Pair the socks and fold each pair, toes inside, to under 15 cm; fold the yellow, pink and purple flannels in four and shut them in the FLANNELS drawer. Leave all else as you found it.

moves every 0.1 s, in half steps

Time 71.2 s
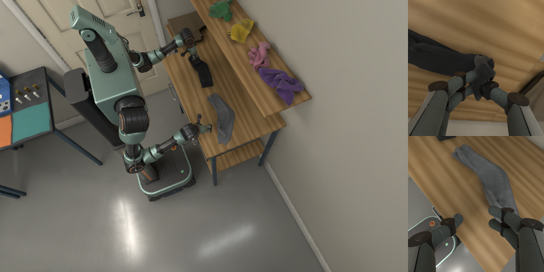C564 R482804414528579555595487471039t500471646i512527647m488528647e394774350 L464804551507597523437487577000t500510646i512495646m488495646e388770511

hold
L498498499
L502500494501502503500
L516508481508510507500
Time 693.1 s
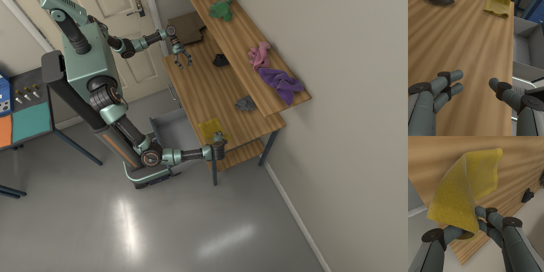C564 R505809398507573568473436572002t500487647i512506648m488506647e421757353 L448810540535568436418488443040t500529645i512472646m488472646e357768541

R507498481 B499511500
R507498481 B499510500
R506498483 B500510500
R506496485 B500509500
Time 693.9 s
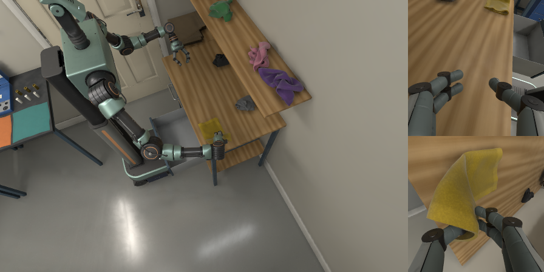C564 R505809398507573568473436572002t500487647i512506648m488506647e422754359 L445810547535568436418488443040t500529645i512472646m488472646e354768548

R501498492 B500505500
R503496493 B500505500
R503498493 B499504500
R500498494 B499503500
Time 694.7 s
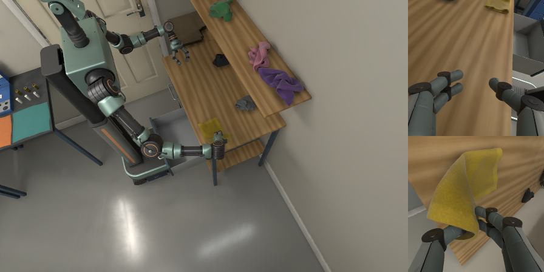C564 R505809399507573568473436572002t500487647i512506648m488506647e422753362 L444810549535568436418488443040t500529645i512472646m488472646e353768551

hold
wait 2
L497498501
hold
hold
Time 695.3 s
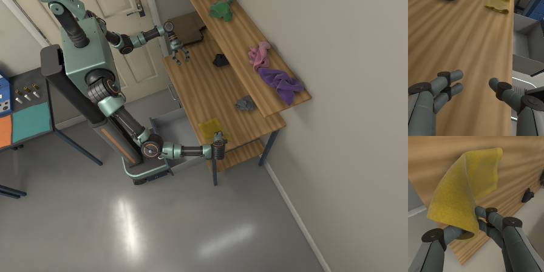C564 R505809398507573568473436572002t500487647i512506648m488506647e422753362 L444810549535568436418488443040t500529645i512472646m488472646e353768551

R494496511491500497500
R488494521481500493500
R486494527478500492500
R486494527478500492500i500479489
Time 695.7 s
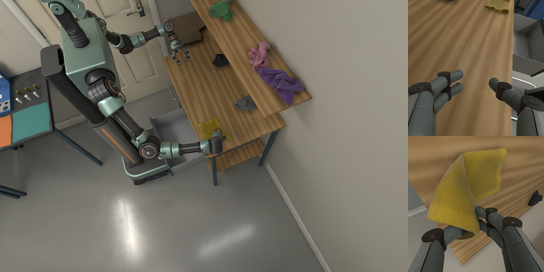C564 R503809402510580560471445578002t500487647i512505648m488506647e418755361 L444810549535568436418488443040t500529645i512472646m488472646e353768551

R488494526480500490500
R488494526478500490500
R486494527478500492500
R486494527478500492500
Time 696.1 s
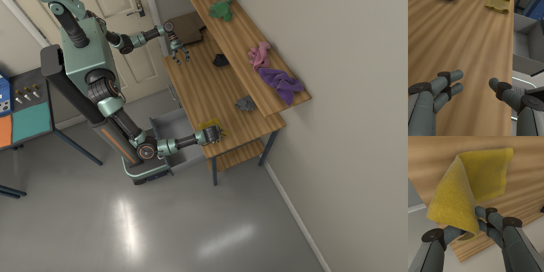C564 R501808407516587547468460586002t500487647i512505648m488506647e414759362 L444810549535568436418488443040t500529645i512472646m488472646e353768551

R486500525478500492500
R488504526478500492500
R488506526478500492500
R491506524478500492500
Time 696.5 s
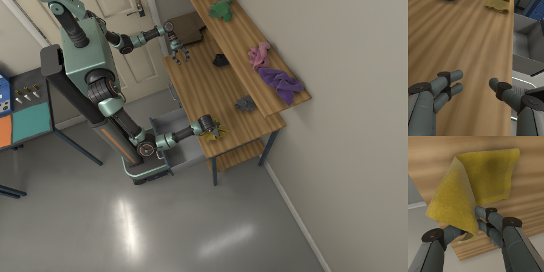C564 R499809412521592532466477591002t500487647i512505648m488505646e412764369 L444810549535568436418488443040t500529645i512472646m488472646e353768551

R489506524478500492500
R489506524478498492500
R489506524478500492500
R490506522479500492500
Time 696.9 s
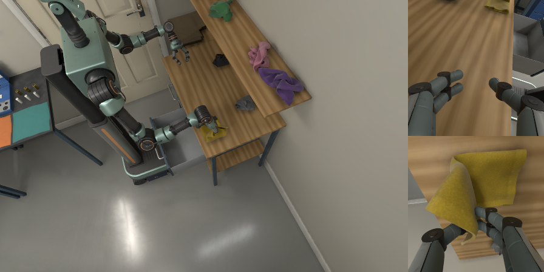C564 R498811417527595516465494593001t500487647i512505648m488505646e408770379 L444810549535568436418488443040t500529645i512472646m488472646e353768551

R493502514487500495500
hold
hold
hold
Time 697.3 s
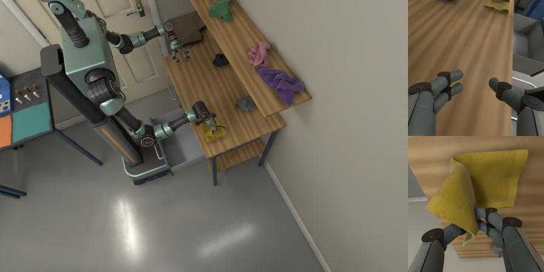C564 R497812418529595511465500594001t500487647i512505647m488505646e407772384 L444810549535568436418488443040t500529645i512472646m488472646e353768551

hold
hold
hold
R495504507493500497500
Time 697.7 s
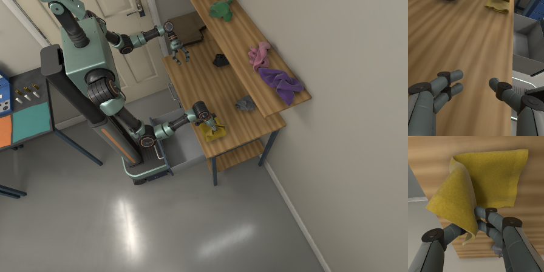C564 R497812418529595510465501594001t500487647i512505647m488505646e407772384 L444810549535568436418488443040t500529645i512472646m488472646e353768551

R493510514487500495500
R489512519484500492500
R489510517484500492500
R489512517483500494500
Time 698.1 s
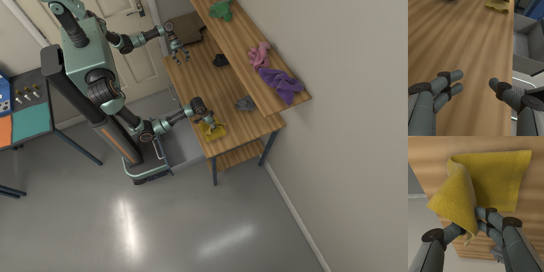C564 R495815422534594499465513593001t500487647i512505647m488505646e403775393 L444810549535568436418488443040t500529645i512472646m488472646e353768551

R490512515483500494500
R490512515483500494500
R489512517483500494500
R492512516483500494500
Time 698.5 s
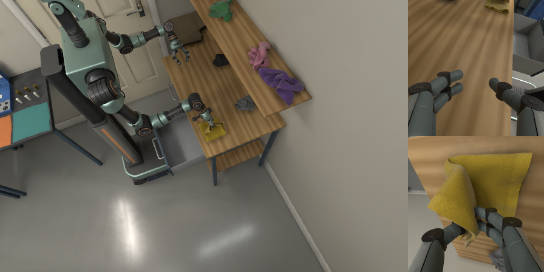C564 R494818425537592488466526590001t500487647i512505647m488505646e399776403 L444810549535568436418488443040t500529645i512472646m488472646e353768551

R493514514485500494500
R491516512485500494500
R491516514487500495500
R491514514488500493500
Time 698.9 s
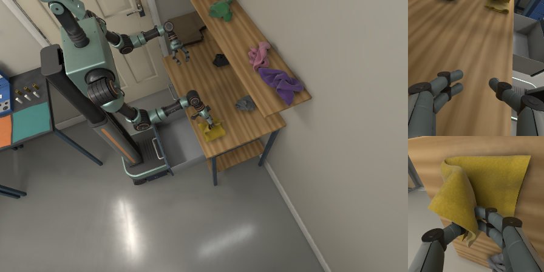C564 R492821428541589479467536587001t500487647i512505647m488505646e395777412 L444810549535568436418488443040t500529645i512472646m488472646e353768551

R493514512488500493500
R491516512487500495500
R491514512487500495500
R495508507
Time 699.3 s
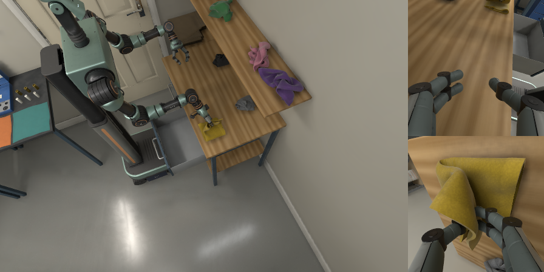C564 R491824431544585471468545583001t500486647i512505647m488505646e391776418 L444810549535568436418488443040t500529645i512472646m488472646e353768551

R497502501
hold
hold
hold
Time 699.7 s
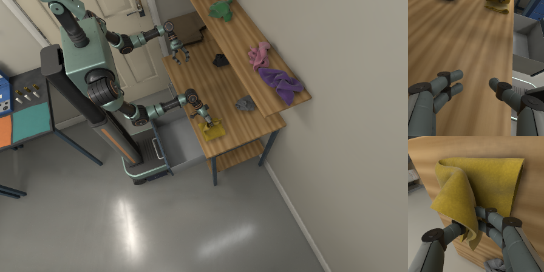C564 R491824431544585471468545583001t500486647i512505647m488505646e391776419 L444810549535568436418488443040t500529645i512472646m488472646e353768551

hold
R499498497 B500501500
R501498492 B500503500
R502498488 B500505500
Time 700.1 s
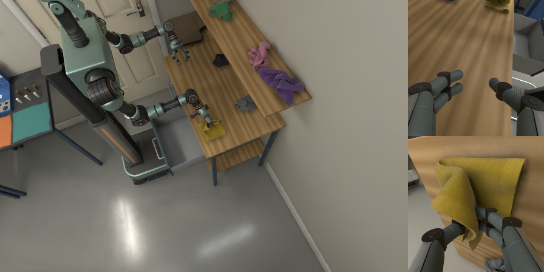C564 R491824431544585471468545583001t500486647i512505647m488505646e391776419 L444810550535568436418488443040t500529645i512472646m488472646e353768551

R505498487 B499507500
R506498483 B499509500
R506498479 B499511500
R507498475 B500513501
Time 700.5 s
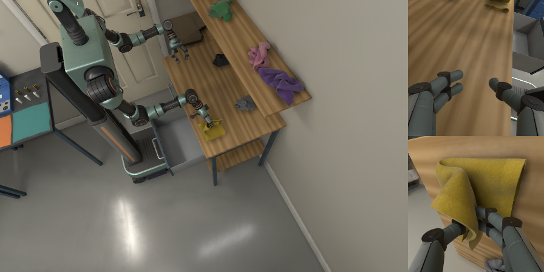C564 R491825430544585471468545583001t500486647i512505647m488505646e391777419 L442810554535568436418488443040t500529645i512472646m488472646e351768554

R510498472 B499514501
R511498472 B499515500
R511498470 B499516500
R509498469 B499516501
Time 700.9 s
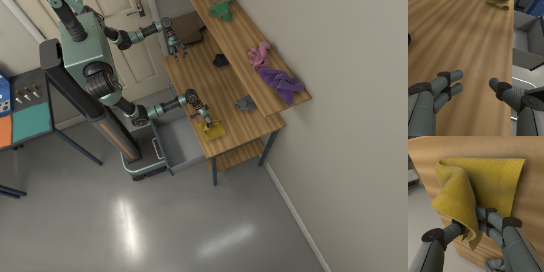C564 R491824431544585471468545583001t500486647i512505647m488505646e391777420 L440810560535568436418488443040t500529645i512472646m488472646e349768560

R511498470 B499516501
R512498468 B499516500
R512498468 B499516500
R511498470 B499515500
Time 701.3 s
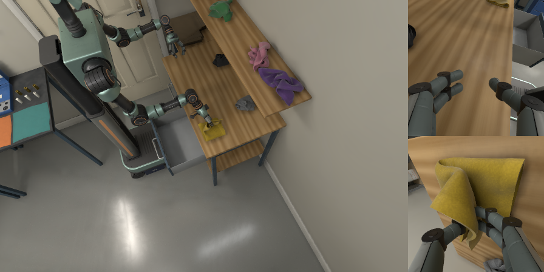C564 R491825431544585471468545583001t500486647i512505647m488505646e390777420 L437810566535568436419488443040t500529645i512472646m488472646e346768566

R509498471 B500514501
R508498473 B500513501
R508498478 B499512500
R508498479500502500500 B499510500
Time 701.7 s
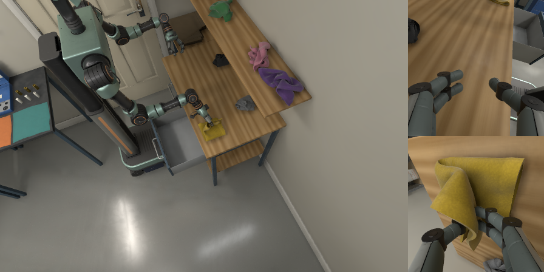C564 R491825431544585471468545583001t500486647i512505647m488505646e390776421 L435810571535568436419488443040t500529645i512472646m488472646e343768572

R504498482 B499508500
R502498488 B500506500
R504498491 B500504500
B500502500
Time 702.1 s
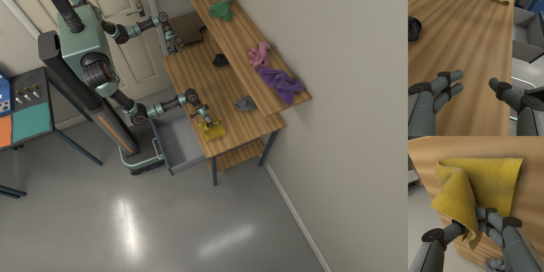C564 R491824431544585470469545583001t500486647i512505647m488505646e390776421 L433810573535568436419488443040t500529645i512472646m488472646e342768574

hold
hold
hold
hold
hold
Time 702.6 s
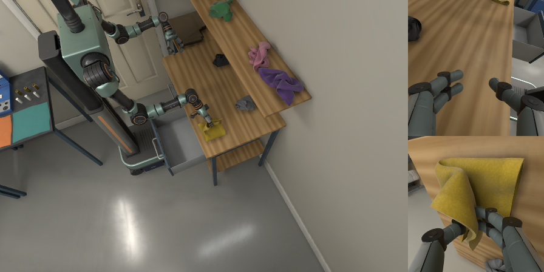C564 R491824431544585470469545584001t500486647i512505647m488505646e390776421 L433810573535568436419488443040t500529645i512472646m488472646e342768574

hold
R497500501493500497500
R496500505483500494500
R495502507479500492500
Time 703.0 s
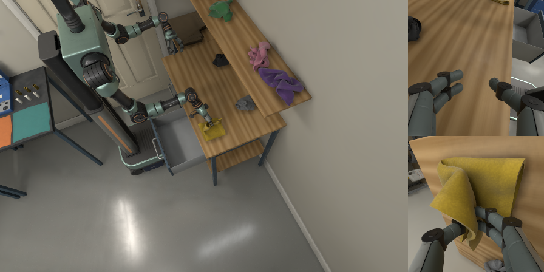C564 R491825432546581464470552580001t500486647i512505647m488505646e389776424 L434810573535568436419488443040t500529645i512472646m488472646e342768574

R495502507481500493500
R495502507481500493500
R496502505479500492500
R497502503479500492500
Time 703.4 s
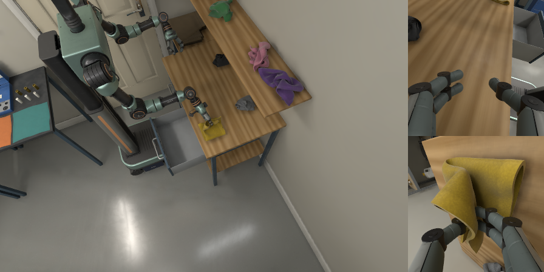C564 R490825433550573453473564572001t500486647i512505647m488505646e387777431 L433810573535568436419488443040t500529645i512472646m488472646e342768574

R497502503481500493500
R497504503482500491500
R496504505484500492500
R494504504483500494500
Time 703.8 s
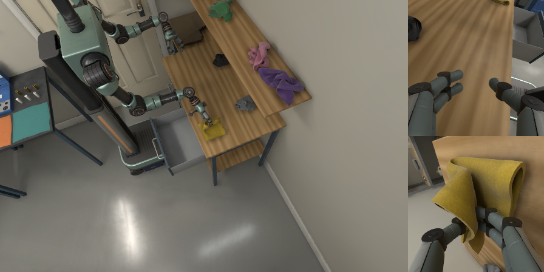C564 R490826433554564445477574563001t500486647i512504647m488504646e385776436 L433810573535568436419488443040t500529645i512472646m488472646e342768574

R497502503483500494500
R497500501489500496500
hold
hold
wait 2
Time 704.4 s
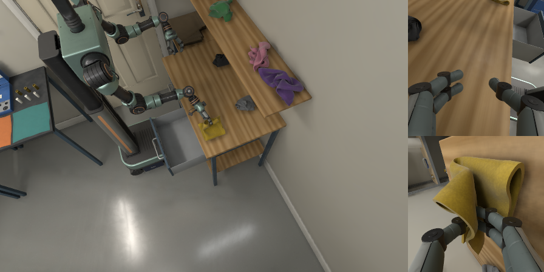C564 R490826434555558441479579558001t500486647i512504647m488504646e385776439 L433810573535568436419488443040t500529645i512472646m488472646e342768574

R497498501t500525487i500483491m500486493
R496498505t500513493i500495496m500497497
R496496505t500500497i500509499m500509500
R497494503t500495498i500513500m500513501
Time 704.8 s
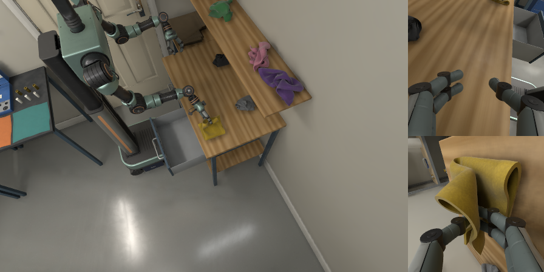C564 R490826435555558441479579558006t500486645i512509646m488509645e385776439 L433810573535568436419488443040t500529645i512472646m488472646e342768574

R497494501t500494499i500513500m500513501
R498496499t500494500m500508501
R498494499t500498500i500503500m500503500
R497494501
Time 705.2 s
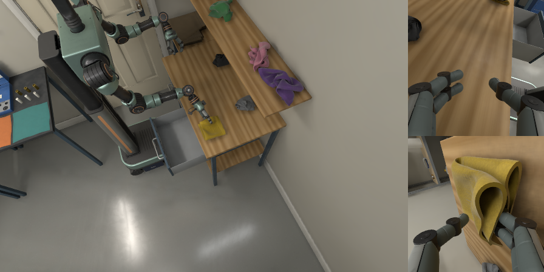C564 R489825435555558440479579558022t500480645i512519646m488519646e385776440 L433810573535568436419488443040t500529645i512472646m488472646e342768574

R494496511506500502500m500499500
R491496518511500504500
R492498522513500505500
R492500522513500505500
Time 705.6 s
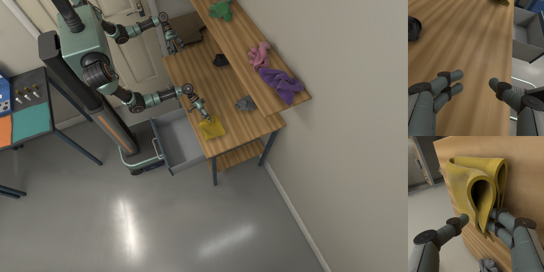C564 R488825439553564445476574563021t500480645i512519646m488518646e384776441 L433810573535568436419488443040t500529645i512472646m488472646e342768574

R492500522515500506500
R490500522515500506500
R490500522513500505500
R490500522513500505500
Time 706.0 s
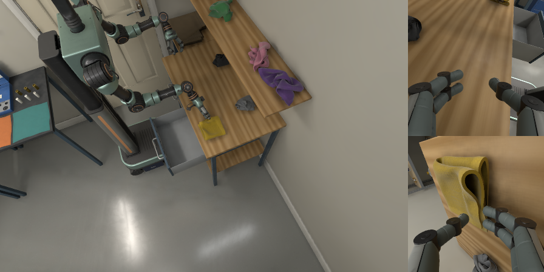C564 R486826444551571452473566570021t500480645i512519646m488518646e383776442 L433810573535568436419488443040t500529645i512472646m488472646e342768574

R490502522514500503500
R490502522514500503500
R490502522513500505500
R490500520513500505500
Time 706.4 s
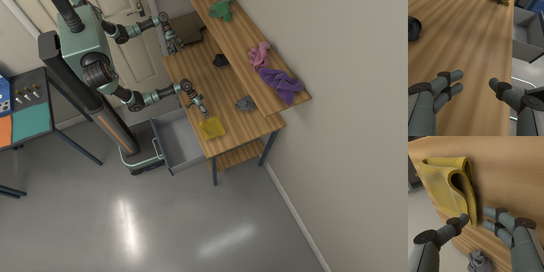C564 R484827450548577459472558576021t500480645i512519646m488518646e382776443 L433810573535568436419488443040t500529645i512472646m488472646e342768574

R493498512
hold
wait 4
R501500498
hold
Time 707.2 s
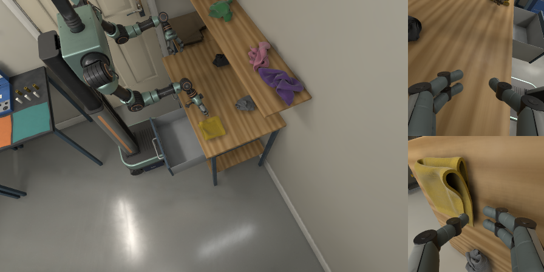C564 R484827451548579461471556578021t500480645i512519646m488518646e382776443 L433810573535568436419488443040t500529645i512472646m488472646e342768574

hold
R499498497
hold
B499500500
B490500500
B475500500
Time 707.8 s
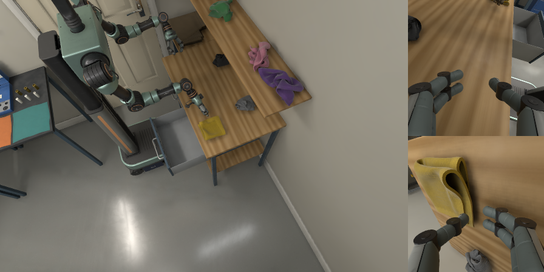C564 R483827450548579461471556577021t500480645i512519646m488518646e381776443 L433810573535568436419488443040t500529645i512472646m488472646e341768574

B460500499
B451500499
B451500499
B460500499
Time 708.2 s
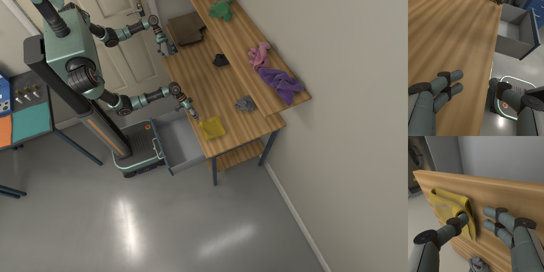C564 R464826443548578461472556578021t500480645i512519646m488518646e363776436 L414809566535568436418488443040t500529645i512472646m488472646e323768567

B476501500
hold
hold
hold
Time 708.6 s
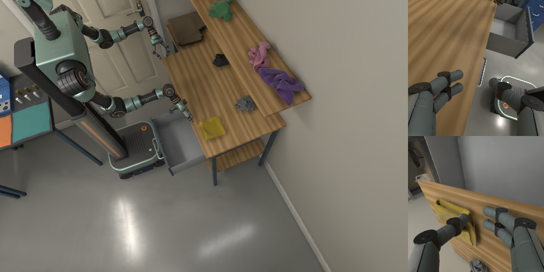C564 R459827441548579461471556578021t500480645i512519646m488518646e358776434 L409810564535568436419488443040t500529645i512472646m488472646e318768565

hold
hold
hold
hold
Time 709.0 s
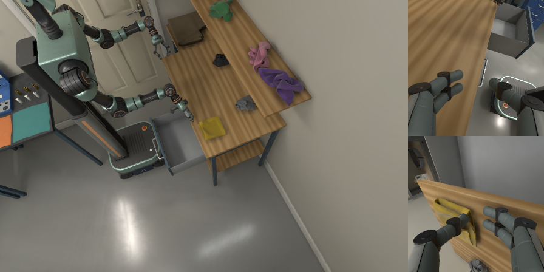C564 R459826441548579461471556578021t500480645i512519646m488518646e358776434 L409810564535568436418488443040t500529645i512472646m488472646e318768565

hold
hold
hold
hold
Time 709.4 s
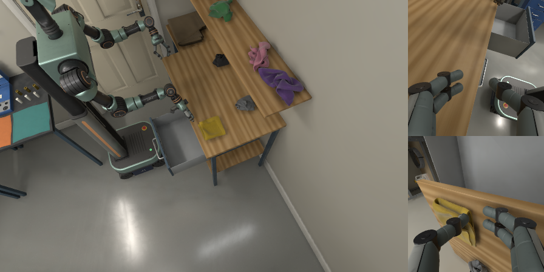C564 R460827442548579461471556578021t500480645i512519646m488518646e358776434 L410810564535568436418488443040t500529645i512472646m488472646e318768565

hold
R496496499e501512503 L496496499e501510503
Re501522503 Le500520506
Re500530504 Le500528506
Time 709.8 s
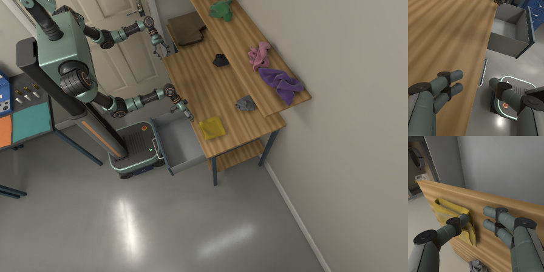C564 R459827441548579461471556578021t500480645i512519646m488518646e358778434 L409810564535568436419488443040t500529645i512472646m488472646e318770566

Re502532505 Le501530509
Re502536505 Le501532509
Re502536505 Le503532510
Re504534506 Le503530510
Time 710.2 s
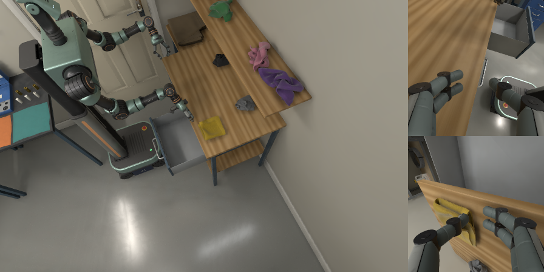C564 R459827441548579461471556578021t500480645i512519646m488518646e357786435 L409810564535568436419488443040t500529645i512472646m488472646e317777568

R501498498e504532506 Le504528508
R501500498e505526504 Le504524506
Re505518504 L499498497
hold
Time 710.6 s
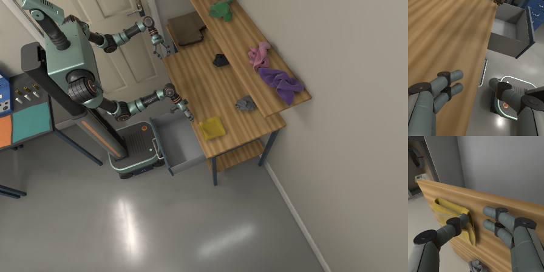C564 R460827442548579461471556578021t500480645i512519646m488518646e358791436 L410810564535568436419488443040t500529645i512472646m488472646e317782569

hold
hold
hold
R508494496506512500500t500498500i500502500m500503500
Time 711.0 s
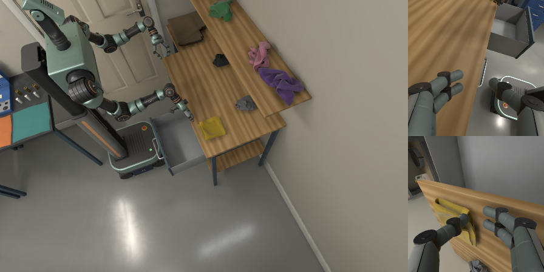C564 R460827442548579461471556578021t500480645i512519646m488518646e358791436 L409810564535568436418488443040t500529645i512472646m488472646e317782569

R519486494515526501500t500490500i500510500m500510500
R526482493516532502500m500510500
R525484490516530504500
R525484490518530504500
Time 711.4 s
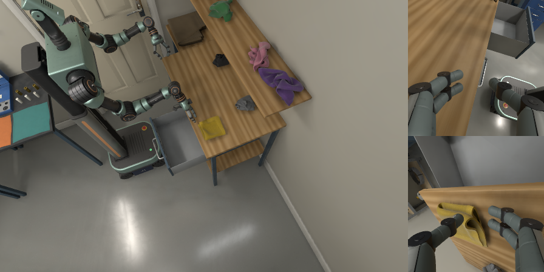C564 R464824440538583460488547587039t500471645i512528646m488527647e368789435 L410810564535568436419488443040t500529645i512472646m488472646e317782569

R524482492516530502500
R524482492516532502500
R524484494516532502500
R524482492518530503500
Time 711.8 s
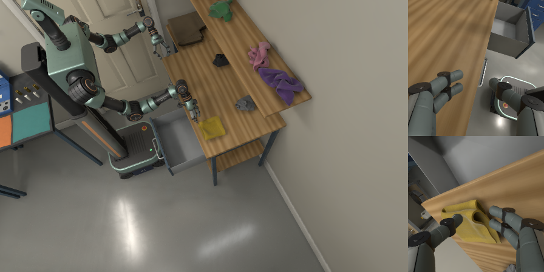C564 R469821439528589463508536593041t500471645i512529646m488528647e380785433 L409810564535568436418488443040t500529645i512472646m488472646e317782569

R524482492518530503500
R525482490516530502500
R524484492516532502500
R524484494516530502500
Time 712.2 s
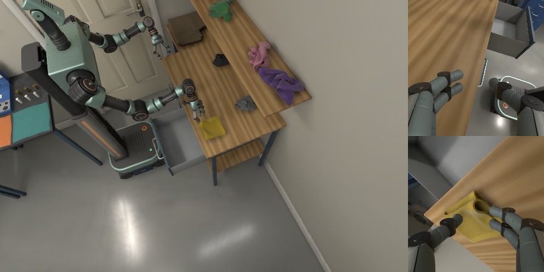C564 R475818438519593469529525593041t500471645i512529646m488528647e390779430 L410810564535568436418488443040t500529645i512472646m488472646e317782569

R522484491516530502500
R523490489516530502500
R523498485516530502500
R523504483516532502500
